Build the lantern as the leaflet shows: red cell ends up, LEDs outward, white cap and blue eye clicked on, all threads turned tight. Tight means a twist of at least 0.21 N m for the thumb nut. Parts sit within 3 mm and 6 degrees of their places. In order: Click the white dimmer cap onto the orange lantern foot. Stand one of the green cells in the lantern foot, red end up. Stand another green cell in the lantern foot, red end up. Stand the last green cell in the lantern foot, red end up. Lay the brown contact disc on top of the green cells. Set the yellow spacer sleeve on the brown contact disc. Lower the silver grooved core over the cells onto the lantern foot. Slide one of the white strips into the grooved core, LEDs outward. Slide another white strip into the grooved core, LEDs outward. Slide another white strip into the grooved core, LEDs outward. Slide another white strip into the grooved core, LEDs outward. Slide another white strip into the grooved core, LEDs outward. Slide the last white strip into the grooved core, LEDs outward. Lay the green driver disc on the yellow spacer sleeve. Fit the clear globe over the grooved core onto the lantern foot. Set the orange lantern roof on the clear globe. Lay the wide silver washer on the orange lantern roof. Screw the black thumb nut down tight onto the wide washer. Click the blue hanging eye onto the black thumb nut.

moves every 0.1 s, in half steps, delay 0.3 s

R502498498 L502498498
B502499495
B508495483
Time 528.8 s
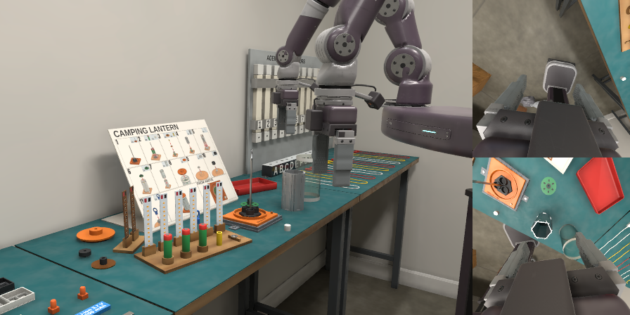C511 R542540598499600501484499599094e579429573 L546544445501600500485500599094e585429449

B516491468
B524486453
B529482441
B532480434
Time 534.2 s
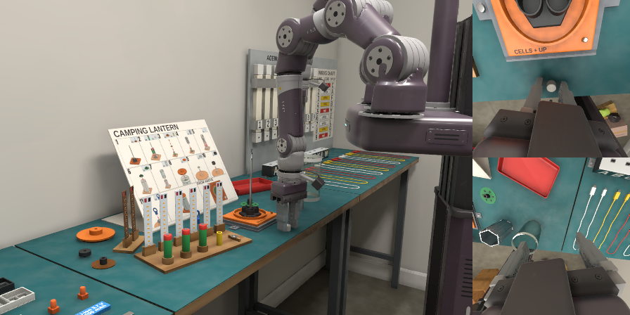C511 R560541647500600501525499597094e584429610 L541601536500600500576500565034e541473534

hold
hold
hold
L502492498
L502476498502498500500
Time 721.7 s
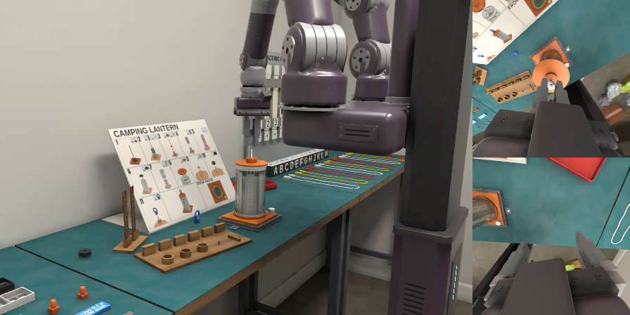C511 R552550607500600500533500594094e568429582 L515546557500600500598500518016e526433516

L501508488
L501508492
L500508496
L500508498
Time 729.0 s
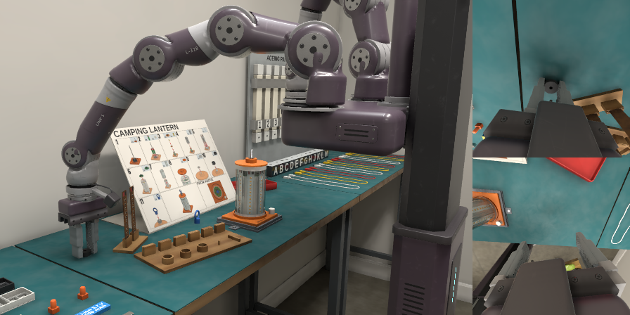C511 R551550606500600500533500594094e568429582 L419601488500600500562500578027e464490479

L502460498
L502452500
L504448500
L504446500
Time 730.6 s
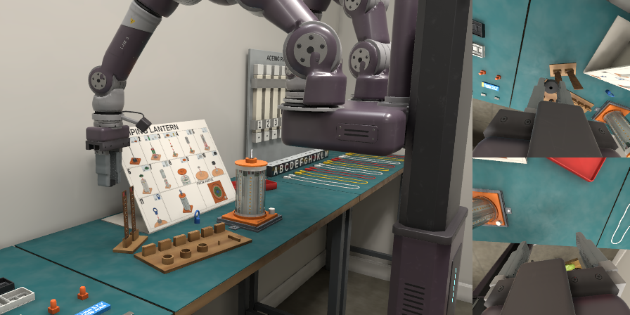C511 R552550606500600500533500594094e568429582 L436559500499600500532501595027e478447486

L605472568502434498500
L603474568502432498500
L607476570502430496500
L605476570502432496500
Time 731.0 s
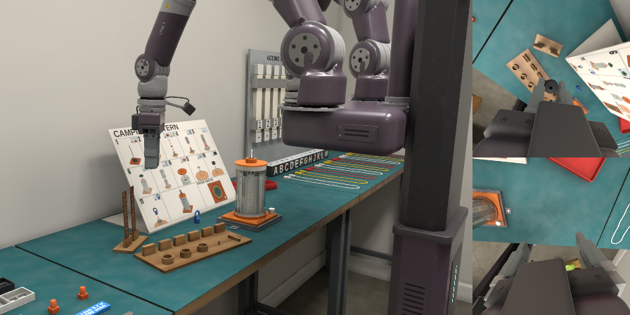C511 R551550607500600500533500594094e568429582 L459552515498600500485500599027e492436494

L605474570502434498500
L605474568502436498500
L605476568502440498500
L607476570502444496500
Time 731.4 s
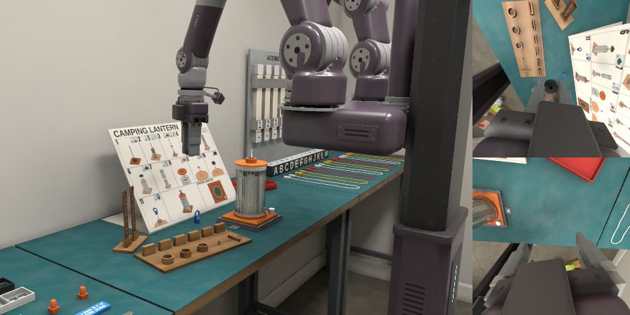C511 R552550607500600500533500594094e568429582 L481547529499600500439500579027e507430501

L603482568502452496500
L594490563502460498500
L575502549502470498500
L549514530502480498500
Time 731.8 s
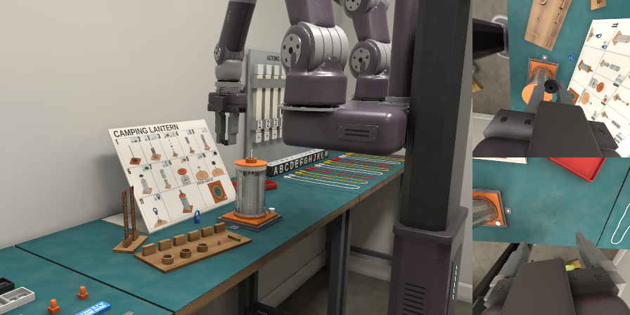C511 R552550607500600500533500594094e568429582 L503542544499600500412499548027e520428507

L525516513
hold
L502502498
L500500498500498500500
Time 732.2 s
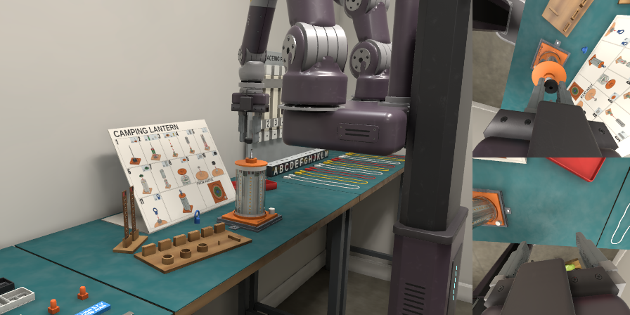C511 R552550607500600500533500594094e568429582 L514544551499600500406499534027e526430512

hold
hold
L502500500
L502502502
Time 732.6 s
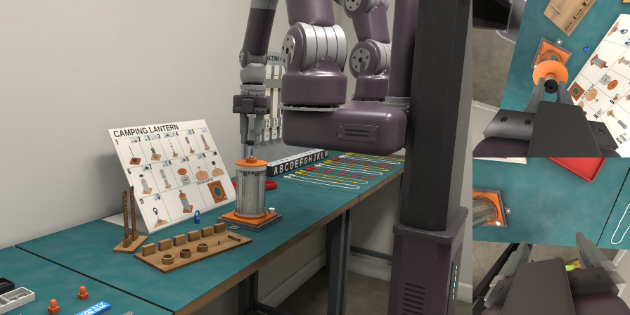C511 R552550607500600500533500594094e568429582 L515545552500600500406500533027e526430513

L504504504
L504506504
L504506504
L504506504
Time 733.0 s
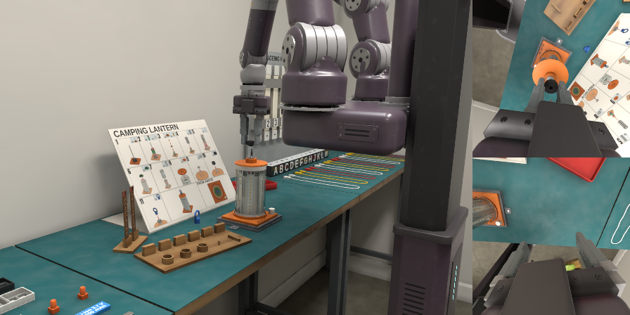C511 R552550607500600500533500594094e568429582 L515545553500600500406500533027e526431514

L504508504
L504508502
L502508500
L500508498
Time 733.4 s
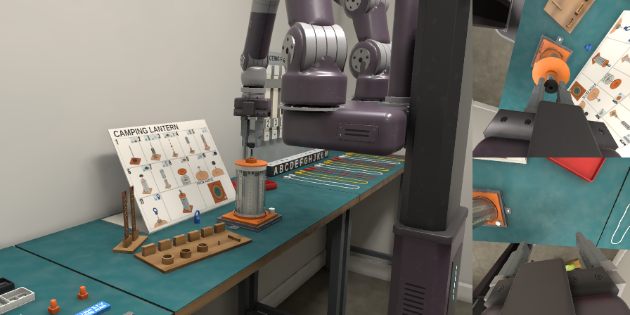C511 R552550607500600500533500594094e568429582 L515547554500600500406500533027e526432515

L500510496
L500510498
L500508498
L500508498
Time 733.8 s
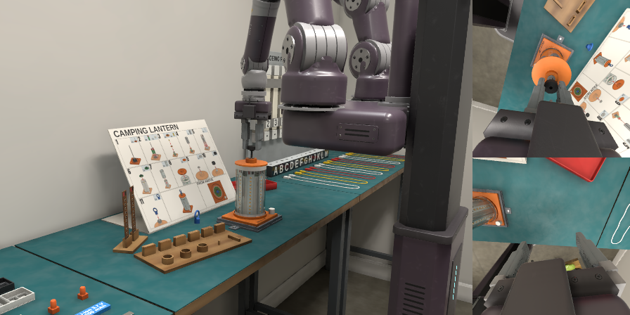C511 R552550607500600500533500594094e568429582 L516550554500600500406500533027e526434517

L500508498
L500510498
L500510496
L500508496
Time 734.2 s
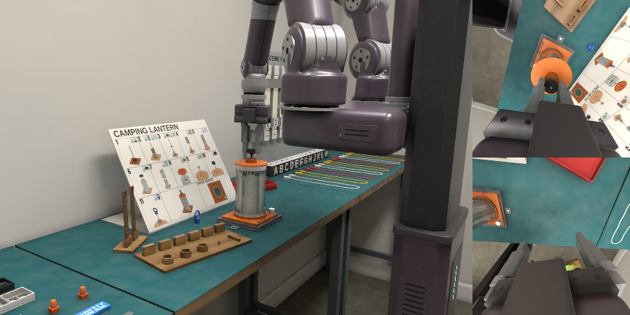C511 R552550607500600500533500594094e568429582 L516552555500600500406500533027e525435518

hold
hold
L500506498500544500500
L500506498500586500500
